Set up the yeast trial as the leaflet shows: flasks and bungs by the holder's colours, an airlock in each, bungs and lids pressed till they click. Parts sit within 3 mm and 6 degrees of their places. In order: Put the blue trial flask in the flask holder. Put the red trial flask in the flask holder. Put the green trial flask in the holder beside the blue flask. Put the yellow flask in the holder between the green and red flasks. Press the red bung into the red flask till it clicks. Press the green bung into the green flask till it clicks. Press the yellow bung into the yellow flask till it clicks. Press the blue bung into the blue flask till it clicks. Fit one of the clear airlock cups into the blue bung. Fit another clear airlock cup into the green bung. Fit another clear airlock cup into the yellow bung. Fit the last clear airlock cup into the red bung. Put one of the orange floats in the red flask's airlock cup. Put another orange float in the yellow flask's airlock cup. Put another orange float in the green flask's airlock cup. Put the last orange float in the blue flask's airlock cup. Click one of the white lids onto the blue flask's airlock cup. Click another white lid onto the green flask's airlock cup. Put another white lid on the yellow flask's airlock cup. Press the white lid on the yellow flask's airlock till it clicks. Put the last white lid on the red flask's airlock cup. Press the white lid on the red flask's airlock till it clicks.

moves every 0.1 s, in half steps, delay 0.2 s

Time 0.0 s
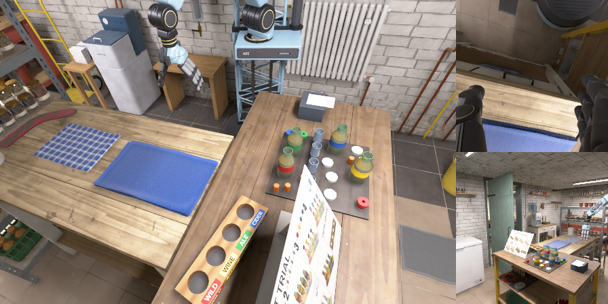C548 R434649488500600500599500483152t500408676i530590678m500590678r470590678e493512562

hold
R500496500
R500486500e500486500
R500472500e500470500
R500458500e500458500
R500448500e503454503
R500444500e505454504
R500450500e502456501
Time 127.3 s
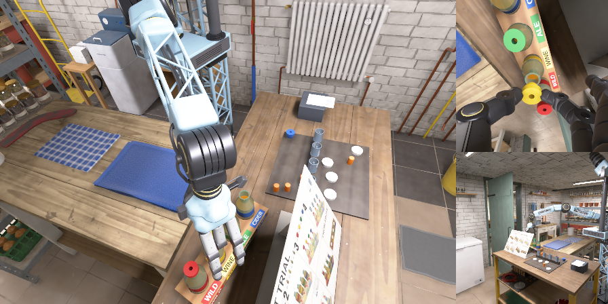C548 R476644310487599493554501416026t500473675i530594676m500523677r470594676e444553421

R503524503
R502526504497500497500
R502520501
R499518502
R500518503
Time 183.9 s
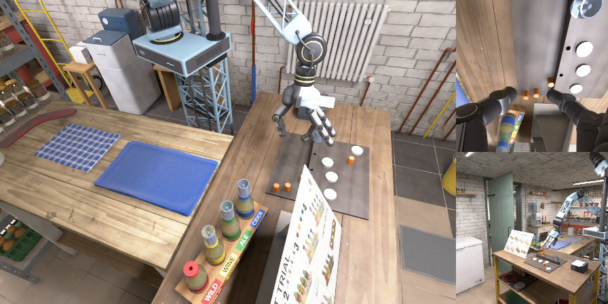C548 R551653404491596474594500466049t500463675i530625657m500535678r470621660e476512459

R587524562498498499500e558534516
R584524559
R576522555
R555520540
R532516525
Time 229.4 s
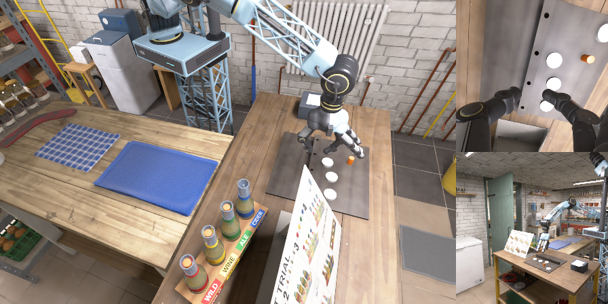C548 R570661389500600501599500489034t500470676i530625657m500528678r470625657e480545438

R599536520498470499500
R594534520498472499500
R577530518498478499500
R549524513498486499500
R523514507497492497500
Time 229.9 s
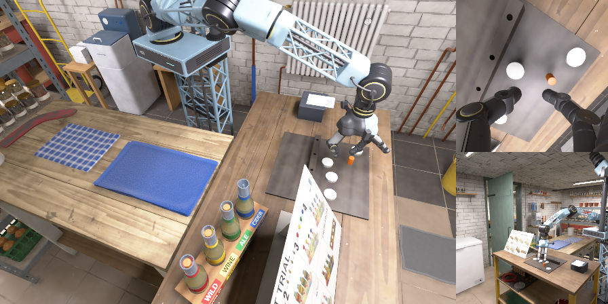C548 R596671393500600501599500515034t500470676i530625657m500528678r470625657e500568445

hold
R496496505
hold
hold
R493494505500500500500
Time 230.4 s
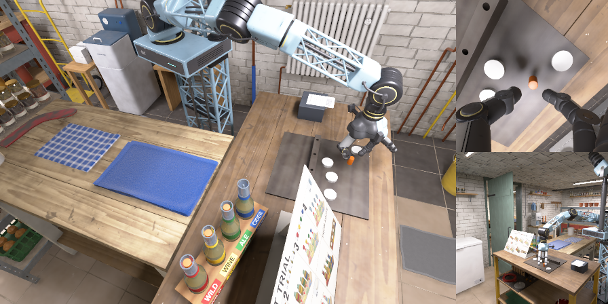C548 R602674394500600500598500520034t500470676i530625657m500528678r470625657e501568446

R496500505
R501514508
R503530508
R505538504
R504538501
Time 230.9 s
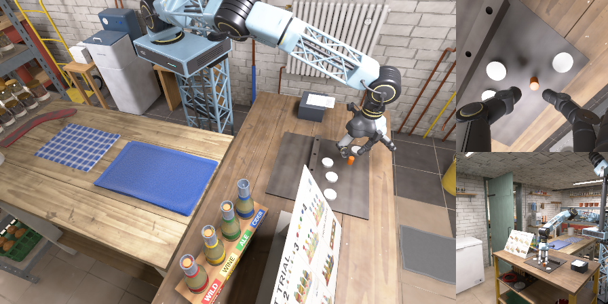C548 R601675395500600500598500520034t500470676i530625657m500528678r470625657e502570446

R504526498
hold
hold
Rt500502500m500498500
Rt500505500m500494500
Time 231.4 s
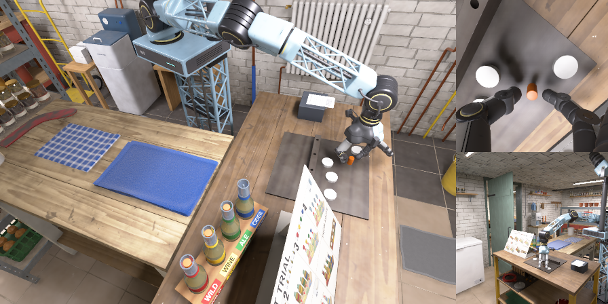C548 R602682395500600500598500520034t500470676i530625657m500528678r470625657e504575447

Rt500509500m500491500
Rt500511500m500490500
Rt500503499i500498502m500495498r500498501
Rt500501500i500499500m500499500r500500499
Rt500502499m500496499r500500501
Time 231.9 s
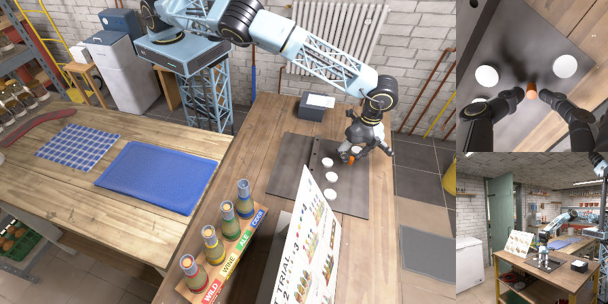C548 R602681395500600500598500520017t500479676i530625657m500519678r470625657e502571446

Rt500506498i500497502m500492498r500497503
Rt500507498i500495504m500490497r500495505
Ri500494505r500492506
Ri500494504r500492506
Ri500496503r500492506
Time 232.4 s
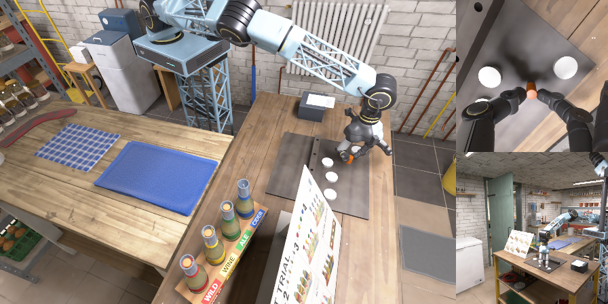C548 R601680396500600500598500520014t500480675i530615665m500517678r470620661e504574447

Ri500496502r500492505
R497496500i500495503r500492505
R491482498r500492505
R482466493i500494504r500492505
R459452480i500494503r500492505
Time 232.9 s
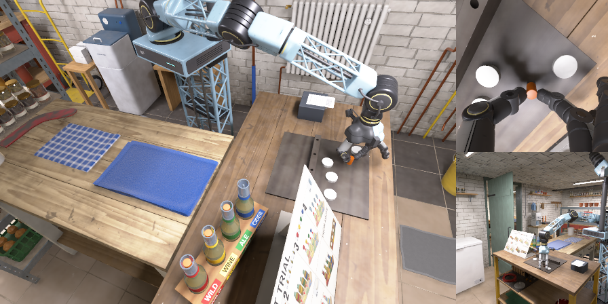C548 R602681395500600500598500520014t500480675i530607670m500517678r470608669e503574447

R434446469r500491504e447452467
R415442461500498500500
R405440463500496500500i500496502r500495502
R404440467
R403442472500496500500i500496502
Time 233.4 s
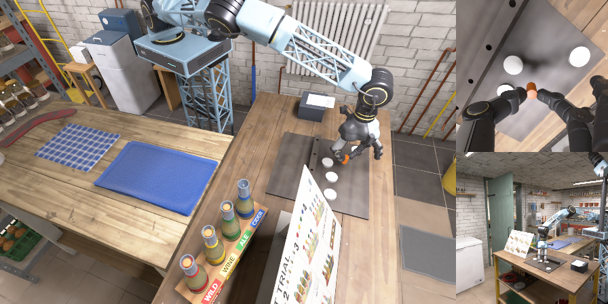C548 R588669387500600500598500521014t500480675i530601674m500517678r470596675e488556439

R403446472
R404448473502496501500
R406452474i500498500
R407456476503496503500
R409460477
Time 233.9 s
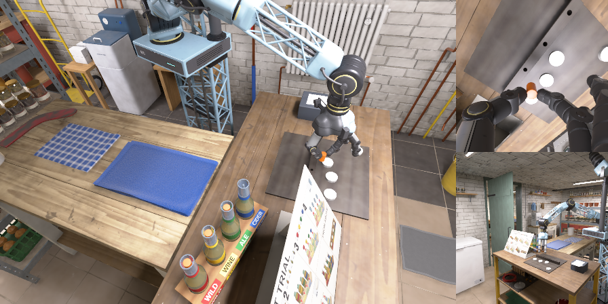C548 R563654380501600499597500525014t500480675i530597676m500517678r470595676e468539435

R402456482502496501500e419452496
R397450485
R394450482500496500500
R398452478502496501500
R403458469502496501500
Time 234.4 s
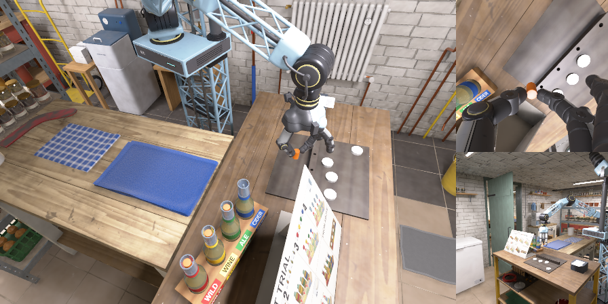C548 R538643375500600499596500528014t500480675i530595676m500517678r470595676e447525435

R409464456
R410466446502496501500
R416466435
R427472426502496501500
R439480418
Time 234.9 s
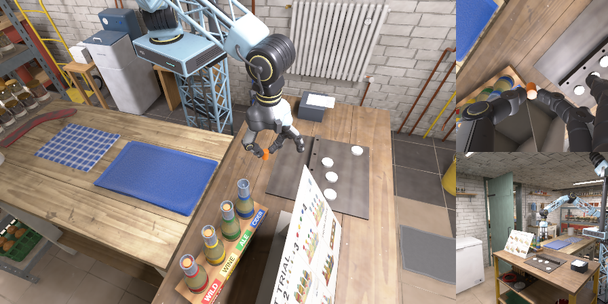C548 R513632364500600499595500531014t500480675i530595676m500517678r470595676e431520435

R451484418500498500500
R469496438500498500500
R485504463e497528482
R495506485
hold
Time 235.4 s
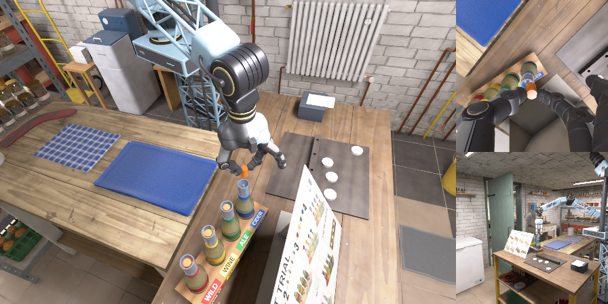C548 R500628345501600501594499534014t500480675i530595676m500517678r470595676e428528430

hold
R500500503
hold
hold
R500508503498500499500
